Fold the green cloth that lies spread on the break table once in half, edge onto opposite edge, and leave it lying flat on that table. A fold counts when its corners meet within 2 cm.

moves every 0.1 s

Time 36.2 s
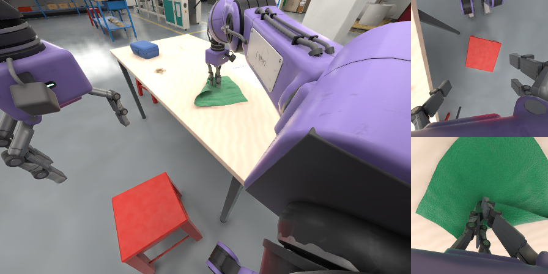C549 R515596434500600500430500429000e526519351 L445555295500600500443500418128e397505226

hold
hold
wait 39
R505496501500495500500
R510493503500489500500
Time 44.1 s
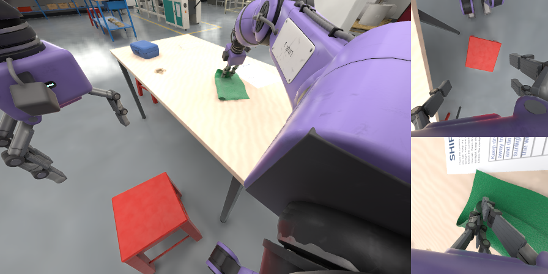C549 R533595459487590542527544414000e544517352 L445555295500600500443500418128e397505226

R501498500500500500518
R500496501501500501536
R499493503503500501500
R499491506505500501540
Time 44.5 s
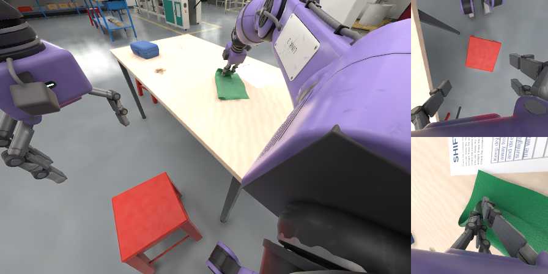C549 R533593460486589545526547415004e545515352 L445555295500600500443500418128e397505226

R498490509506500502540
R498490511506500502540
R498486508504500501527
R499481503501500500537
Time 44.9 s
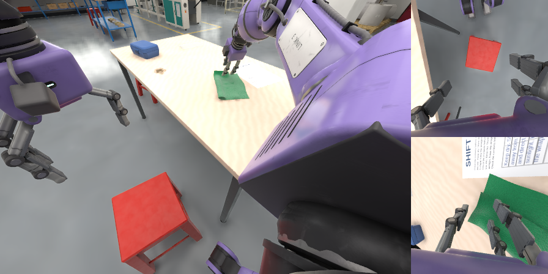C549 R532588464485585550525553419055e546513351 L445555295500600500443500418128e397505226

R501482495499496499500
R503487488498491497500
R506492483497485495500
R508496479495480493500e524495495
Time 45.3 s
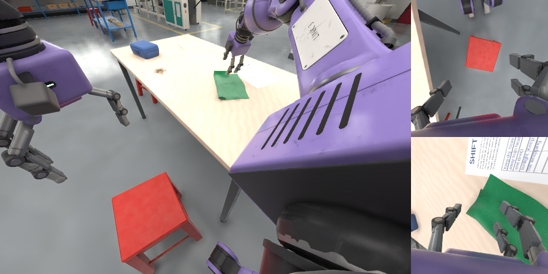C549 R534582458482588544542548423085e553507350 L445555295500600500443500418128e397505226

R509500477494477492500e522500496
R509503476493475491500e516504498
R509505476493473490500e508504500
R509506477493472489500e499503501
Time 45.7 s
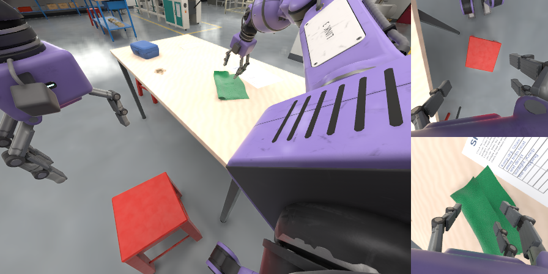C549 R538584448481594528575532442085e560509349 L445555295500600500443500418128e397505226

R510507477492470489500
R509509477491468489500
R508511478491467488500
R506512480492468488500
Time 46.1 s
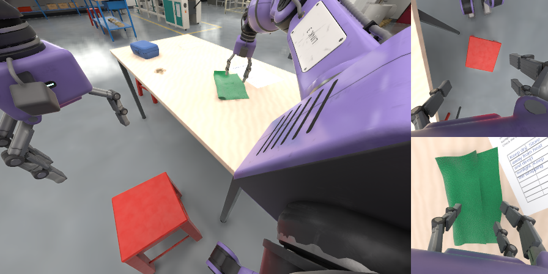C549 R542587440488599510596514476085e553511350 L445555295500600500443500418128e397505226

R504511484493473490500
R503509490495480493500
R502506495497489496500
hold
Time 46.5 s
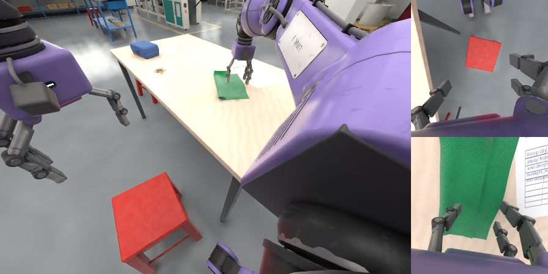C549 R543591435497600500600503506085e547514352 L445555295500600500443500418128e397505226

hold
hold
R501504503
R501509505
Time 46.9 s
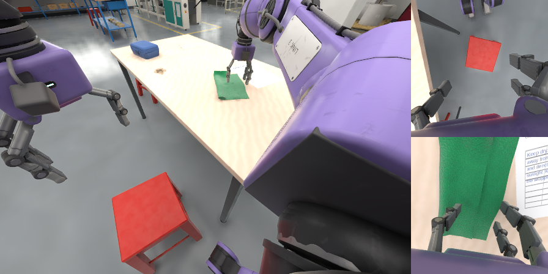C549 R543592436497600500600503507085e546516352 L445555295500600500443500418128e397505226

R501514503
R500514501500500501500
R500511500
R501508501
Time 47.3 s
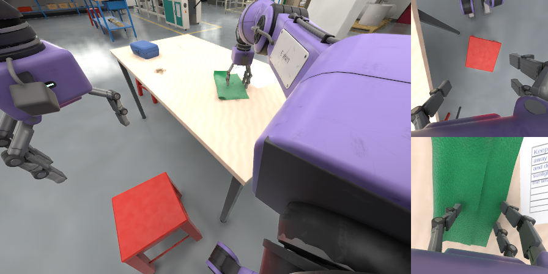C549 R543597436496600500600504506085e544522353 L445555295500600500443500418128e397505226

R500505501
hold
hold
hold
R500502500
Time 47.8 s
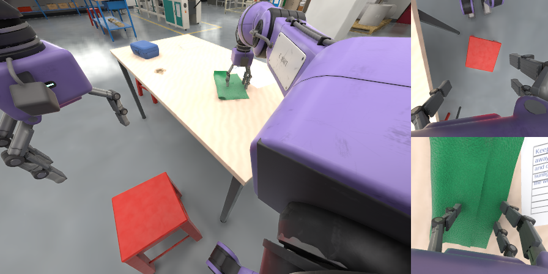C549 R543598436496600500600504506085e544524353 L445555295500600500443500418128e397505226

R500503500
R500503500
hold
hold
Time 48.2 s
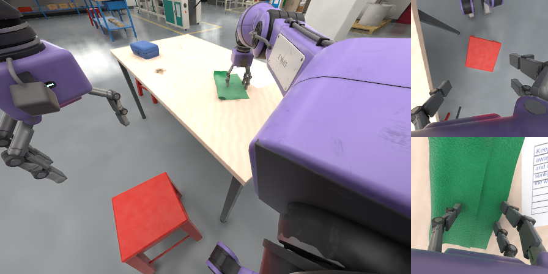C549 R543599436497600500600503506085e544524353 L445555295500600500443500418128e397505226

R500502500500500499492
R500502500500500499484
R502501500
R504500500500500501477
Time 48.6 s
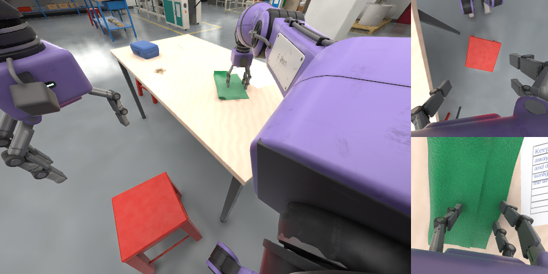C549 R544598436498600500600502506074e543524353 L445555295500600500443500418128e397505226

R504501500
R503502500
R505502500
R505502500
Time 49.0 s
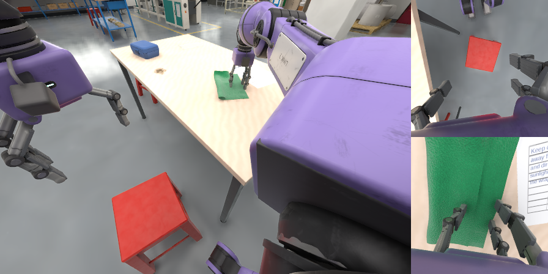C549 R546598436498600500600502506061e544524353 L445555295500600500443500418128e397505226

hold
R501502500
hold
hold
R501502500500500500495
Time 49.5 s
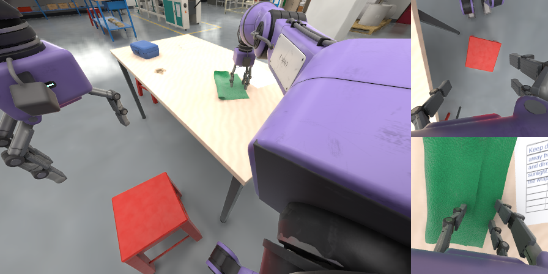C549 R546598436498600500600502506061e545524353 L445555295500600500443500418128e397505226

R501502500500500499490
R502502500500500499490
R503502500500500500490
R504502500500500500490
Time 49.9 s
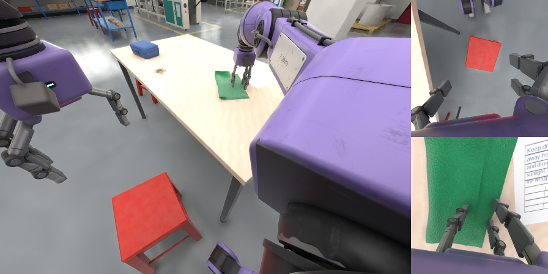C549 R547598436499600500600501507052e545524353 L445555295500600500443500418128e397505226

R505502500
R505502500
R505502500
R503502500500500501497
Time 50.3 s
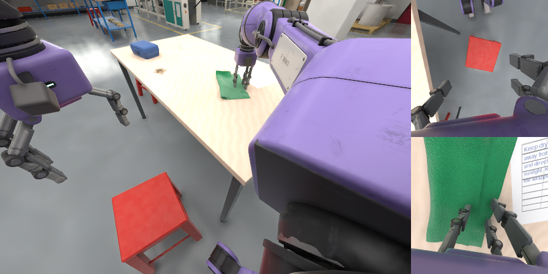C549 R548598436499600500600501507042e545524353 L445555295500600500443500418128e397505226

hold
hold
R500502500500500500491
R501502500
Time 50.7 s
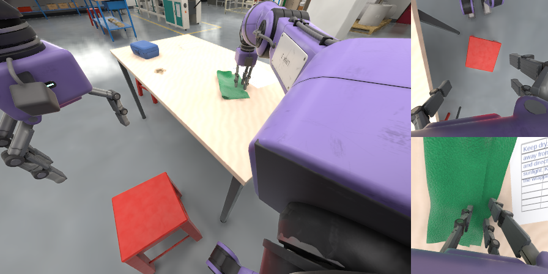C549 R549598436498600500600502507030e546524353 L445555295500600500443500418128e397505226

R502502500500500500492e496508501
R503503500e494509501
R502502500500500501494e494503501
R504502500
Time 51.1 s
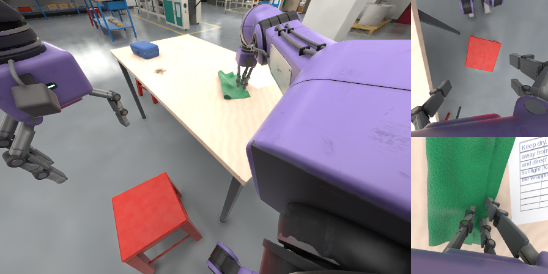C549 R550598436498600500600502507018e544526353 L445555295500600500443500418128e397505226

R504501501500500500494
R505502500500500500500
R504502500500500501500
R504501500
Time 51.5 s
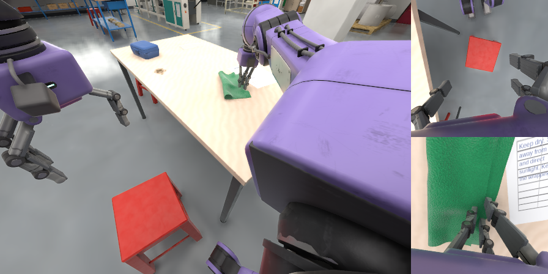C549 R551598436497600500600503507012e544526353 L445555295500600500443500418128e397505226

R504502500500500501500
hold
hold
hold
hold
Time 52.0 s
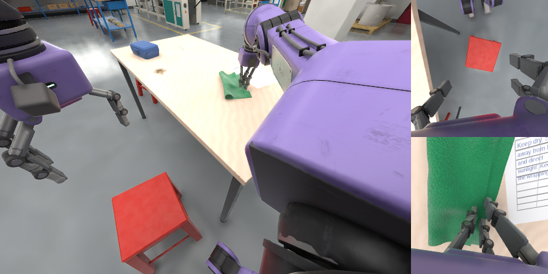C549 R552598436496600500600504507012e545526353 L445555295500600500443500418128e397505226

R499501501500500493509
R499500502500500488517
R500499502500500491500
R504500501500500496500
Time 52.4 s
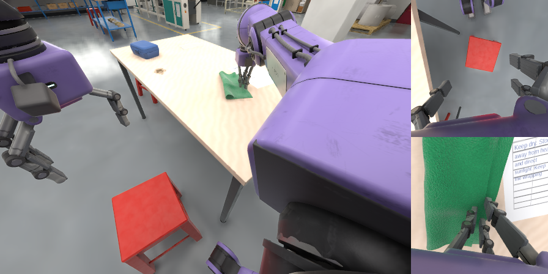C549 R553598437508600500599492507015e542526353 L445555295500600500443500418128e398505226

R505500500
R504500499500500501500
R502501500
hold
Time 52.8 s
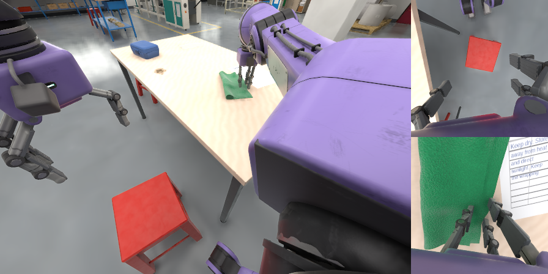C549 R554598437507600500600493507029e542526353 L445555295500600500443500418128e397505226

hold
hold
R500501501500500501497
R501502501501500502500
R501503500501500506500
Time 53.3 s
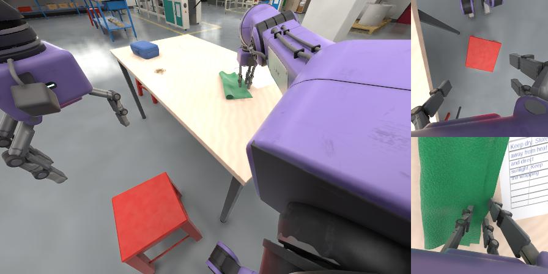C549 R554598437506600501600494507029e543525353 L445555295500600500443500418128e397505226

R500503499501500508500
R500503498500500506500
R500502495499500502495
R499502492498500500500
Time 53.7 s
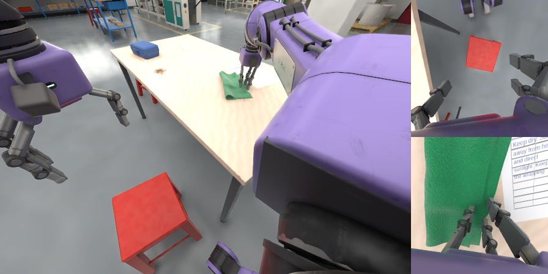C549 R554598436497600501600503507023e545522353 L445555295500600500443500418128e397505226

R498502489
R499502486499500500496
R499502482
R500502480500500500496
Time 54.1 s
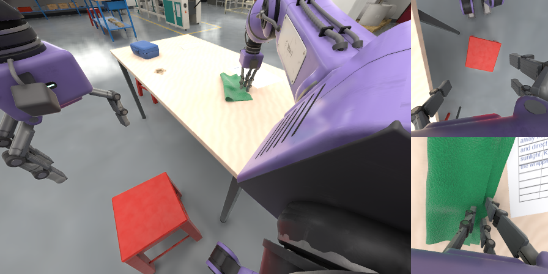C549 R553598430497600500600503507017e545510351 L445555295500600500443500418128e397505226

R500502476
R500502472
R500502470499500501500
R500502469
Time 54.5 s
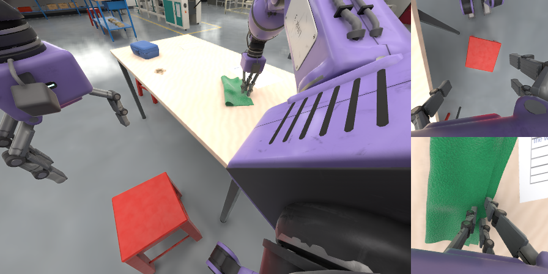C549 R553598419496600501600504507013e543495346 L445555295500600500443500418128e397505226

R500502471
R499502472e489482490
R498502475
R498502478
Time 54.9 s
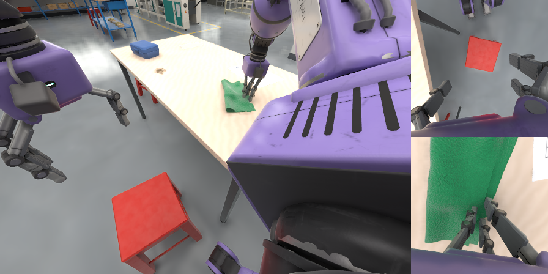C549 R552598407496600500600504507013e539486341 L445555295500600500443500418128e397505226

R499502483
R499502487
R499502492
hold
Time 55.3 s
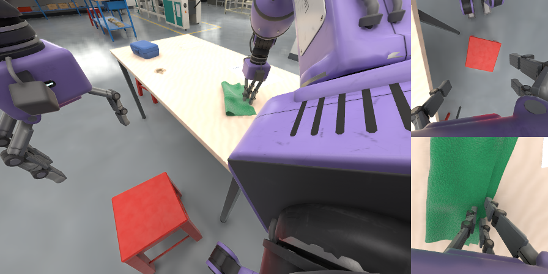C549 R552598402496600500600504507013e538482339 L445555295500600500443500418128e397505226

hold
R501498500
R500494499e503496498
R498489498500501500500e505492495
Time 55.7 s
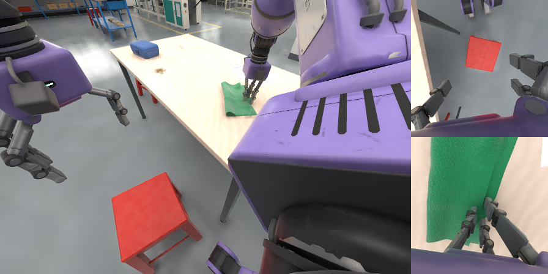C549 R552597401496600500600504507013e538481338 L445555295500600500443500418128e397505226

R494485496e504488492
R487484490500501499500e502484488
R481483485500502499500e500481484
R476485482500502499500e503481483
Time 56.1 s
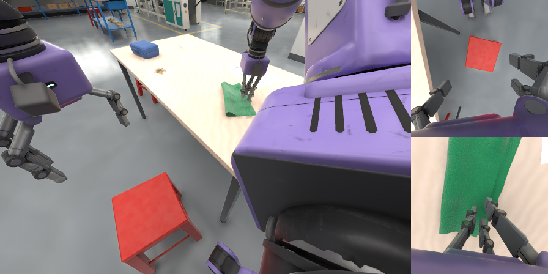C549 R547590397497600500600503505013e539475333 L445555295500600500443500418128e397505226

R473489480499502499500e514483484
R472493479499502499500e521487486
R472495479500502499500e521491488
R472497479e517494491
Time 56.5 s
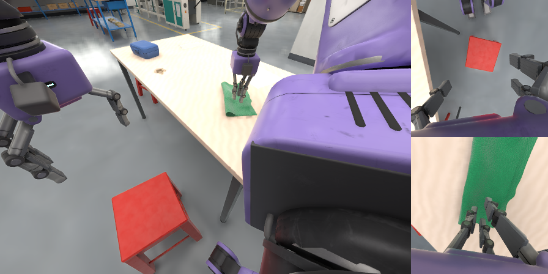C549 R534586388499600500600501502013e546468326 L445555295500600500443500418128e397505226

R474499480500501499500e512496494
R479502484500502499500e506499498
R485504489e501501500
R493503495
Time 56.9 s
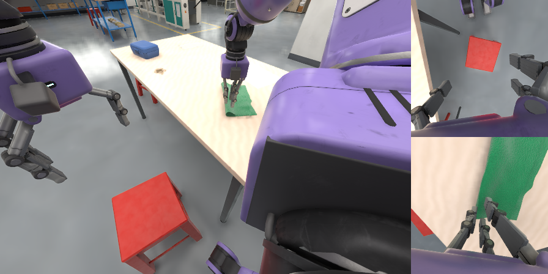C549 R525587381500600501600500500013e549467325 L445555295500600500443500418128e397505226

hold
R500500500
hold
R499502500
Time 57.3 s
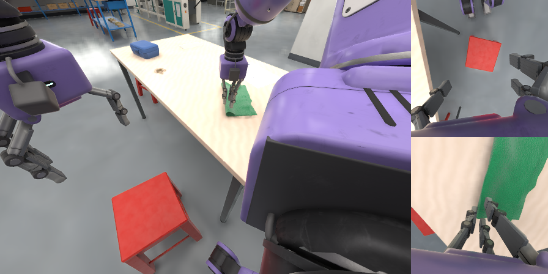C549 R525587381500600500600500500013e549467325 L445555295500600500443500418128e397505226

R496508499500499500500e503506506
R494514499500498500500e507510510
R497515500e508511510
R503512501e508509508
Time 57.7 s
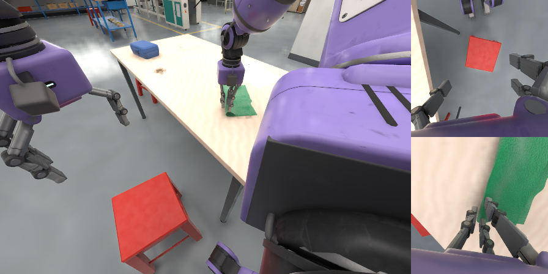C549 R523593381500600500600500501013e551471328 L445555295500600500443500418128e397505226

R506510501e508508506
R507510502e507507505
R506510502e505507505
R505507502
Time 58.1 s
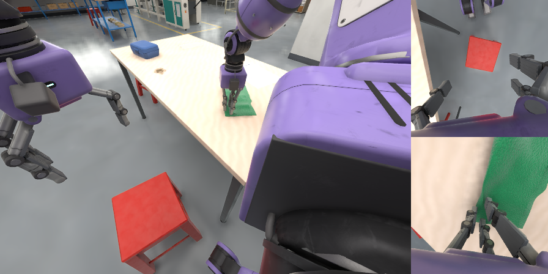C549 R526597382500600500600500501013e554474330 L445555295500600500443500418128e397505226

R502499502
R500490505
R498484513
R496483520
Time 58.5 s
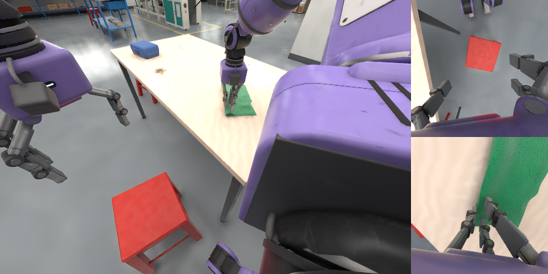C549 R526593384500600501600500501013e555474330 L445555295500600500443500418128e397505226

R494486526
R495491528
R495495529
R495497528
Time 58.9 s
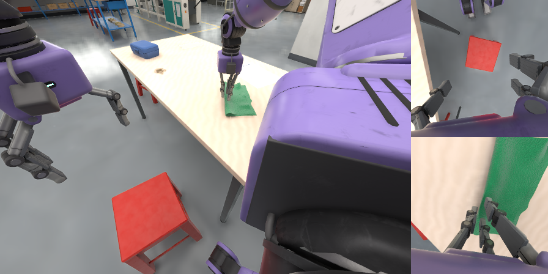C549 R523588398500600500600500501013e555479334 L445555295500600500443500418128e397505226

R495499524
R497501517
R498502509
hold
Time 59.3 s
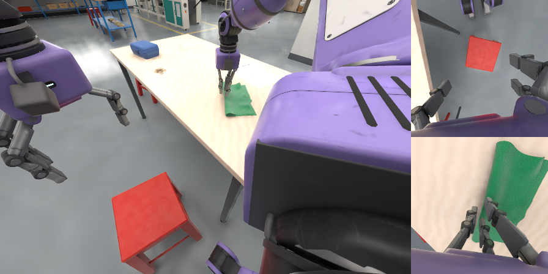C549 R522589404500600500600500501013e555485339 L445555295500600500443500418128e397505226

R500500500
hold
hold
R502505502500499500500
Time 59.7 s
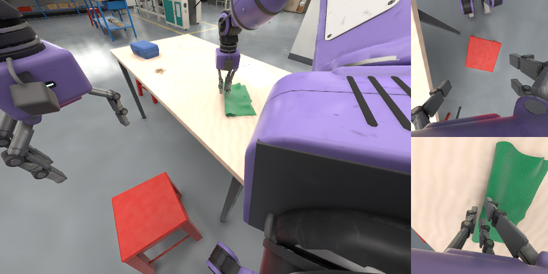C549 R522589404500600500600500502013e555485339 L445555295500600500443500418128e397505226

R504510503
R506512502500499500500
R507511501500499500500
R507510501
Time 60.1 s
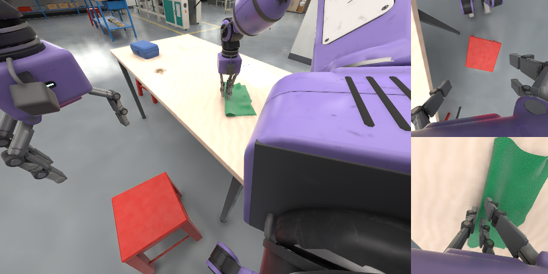C549 R525594405500600500600500503013e556487340 L445555295500600500443500418128e397505226

R507510501
R507510500
R505508500
R502498502
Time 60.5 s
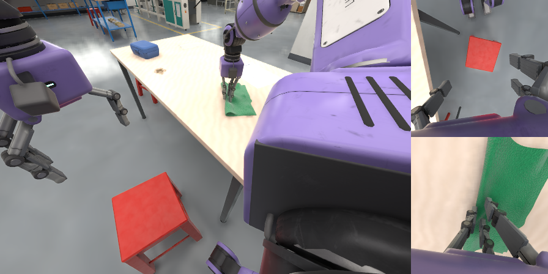C549 R527597405500600500600500503012e557489341 L445555295500600500443500418128e397505226

R500489505
R497483514
R495482522500499500500
R494487528
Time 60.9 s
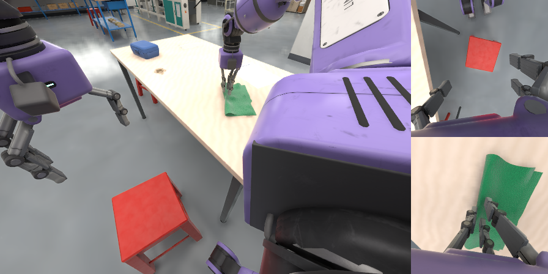C549 R526591411500600500600500504013e557491342 L445555295500600500443500418128e397505226

R493493529
R495498524e500529513
R498500517e494518509
R498500514e487509506
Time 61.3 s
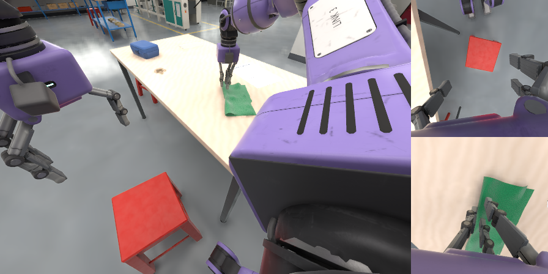C549 R524589422500600500600500504013e557502347 L445555295500600500443500418128e397505226

R497499514
R497502514500499500500
R496506515
R498509512
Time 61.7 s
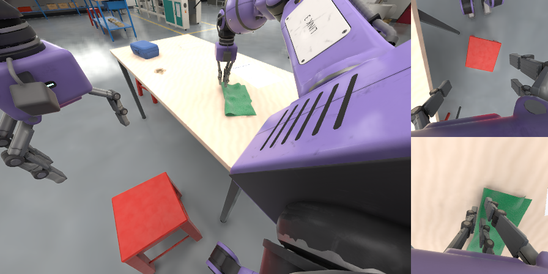C549 R523590428500600499600500505013e547505350 L445555295500600500443500418128e397505226

R503512506
R507513502
R509512501
R508511501
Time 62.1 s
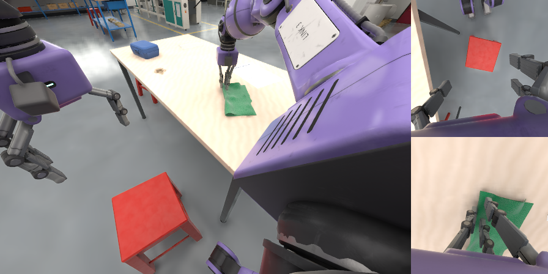C549 R525595429500600500600500505013e544508351 L445555295500600500443500418128e397505226

R506510501
R505505500
R504495500
R505487500
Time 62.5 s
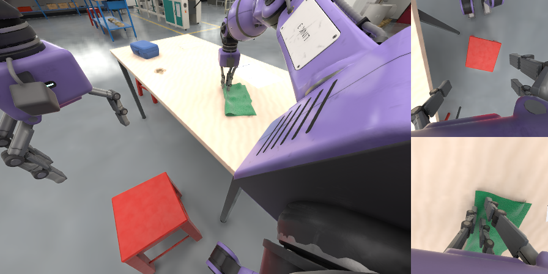C549 R528595429500600500600500505013e546509351 L445555295500600500443500418128e397505226

R509481500500501500500
R516481500
R521485500500502500500
R524490500
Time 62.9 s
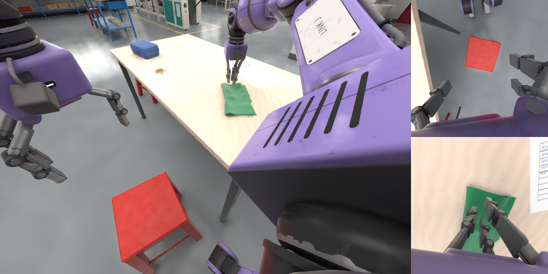C549 R534588429500600500600500503013e553507349 L445555295500600500443500418128e397505226

R525493501
R523498501500501500500e515503498
R517503500e511503499
R510504500e508504499
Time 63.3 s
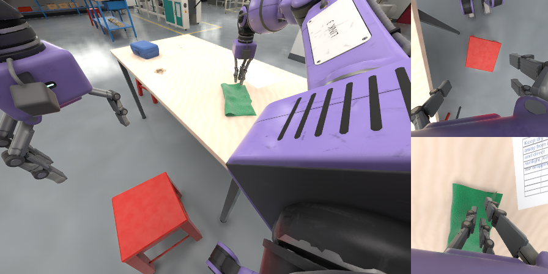C549 R543588430499600500600501502013e560508349 L445555295500600500443500418128e397505226

R504502500
R501501500
hold
hold
R500504502
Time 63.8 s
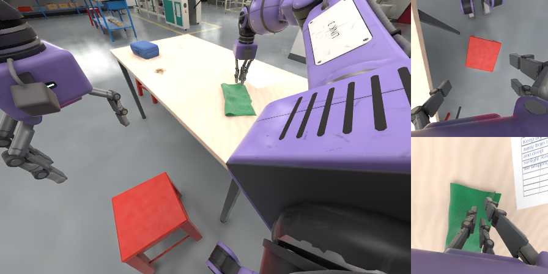C549 R544588429500600500600500502013e561509349 L445555295500600500443500418128e397505226

R501509504
R501513504
R501513503
R503513501
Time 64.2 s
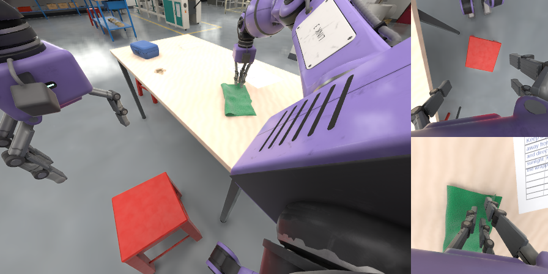C549 R545593431500600500600500502013e555510350 L445555295500600500443500418128e397505226

R504512501
R504511501
R504508501
R504504501
